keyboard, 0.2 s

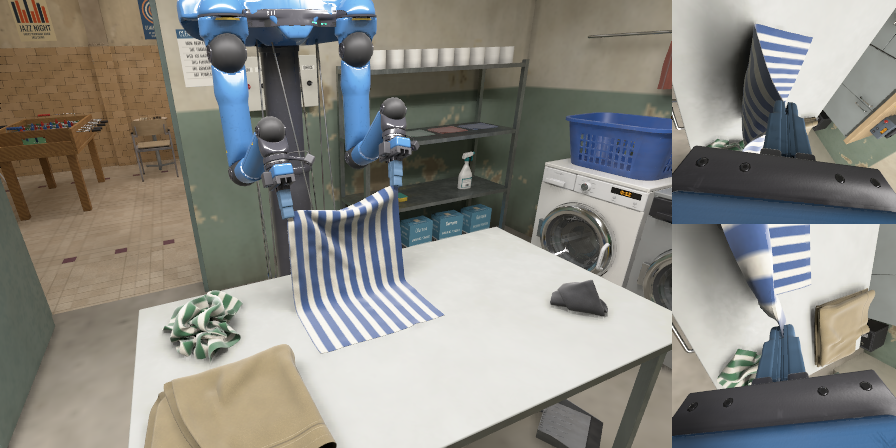R -137 369 945, 18 89 -42, 38 -46 -80, 3. L 163 337 1086, -1 84 -54, 47 -47 -75, 2. Base. Camera 1476, -1 39 92, 100 3 0

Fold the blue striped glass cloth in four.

R> a9 f22 w20 i2 j1 x1 L> a9 f23 w22 i1 j1 x2
